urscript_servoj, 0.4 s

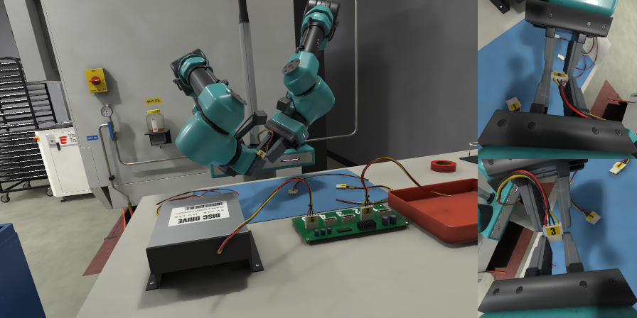R joints -4 63 51 28 105 -102, 685 -117 949, -61 62 -50, 79 50 -35, 20. L joints -20 48 86 46 33 -68, 669 -80 965, 19 -75 -64, -80 -49 34, 22. Camera 1351 -213 1142, -96 8 -26, 11 99 -11
servoj([-0.0677, 1.0921, 0.8868, 0.4835, 1.8381, -1.7764]) # right
rq_move(200) # right
servoj([-0.3413, 0.8328, 1.5047, 0.8020, 0.5790, -1.1922]) # left
rq_move(194) # left

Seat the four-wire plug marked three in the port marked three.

servoj([-0.0688, 1.0913, 0.8893, 0.4840, 1.8360, -1.7763]) # right
rq_move(159) # right
servoj([-0.3417, 0.8331, 1.5043, 0.8011, 0.5795, -1.1908]) # left
rq_move(255) # left
